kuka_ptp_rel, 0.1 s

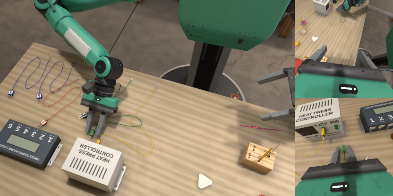R joints 44 71 -58 132 -155 68 70, 559 -333 18, 77 -6 -64, -7 -100 0, 26. L joints 46 50 -22 135 -78 83 -10, 412 141 189, 8 -74 -67, -99 -13 2, 110. Torso joints 499. Base. Camera 882 -64 814, -52 -14 -84, -27 96 0

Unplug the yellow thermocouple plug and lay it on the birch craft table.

R: PTP_REL {A1 0.93, A2 0.10, A3 0.66, A4 0.43, A5 1.49, A6 0.88, A7 -0.64}
